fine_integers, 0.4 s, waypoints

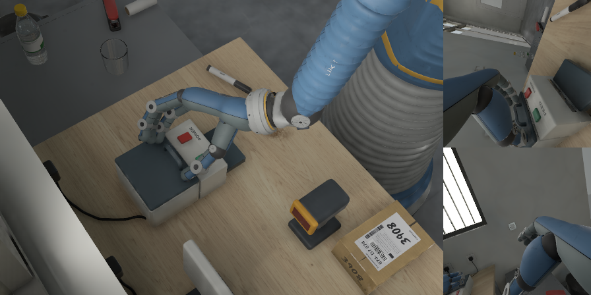R 695 -76 423, 3 82 -58, 96 14 24, 154, tips 26 -17 196, 37 167 199, 7 168 200, -22 168 194. L 650 605 132, 52 52 -68, -75 66 -7, 85, tips 23 -19 198, 35 -129 199, 7 -130 200, -22 -131 194. Camera 523 1164 1157, 2 -50 -87, -99 -15 6
69497,-7590,42344,-14508,-19058,-10127,15360,2631,-1732,19637,3711,16702,19851,696,16783,19960,-2207,16840,19372,65017,60538,13173,-9985,21219,3430,8533,2321,-1867,19793,3491,-12936,19932,682,-13045,19966,-2181,-13144,19386

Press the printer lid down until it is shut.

69551,-7563,42327,-14518,-19060,-10109,15360,2630,-1731,19637,3712,16702,19851,695,16783,19960,-2208,16840,19372,64730,60301,13278,-9977,21396,3482,10664,3035,-520,19767,4017,-14606,19925,682,-14345,19966,-2181,-14344,19386
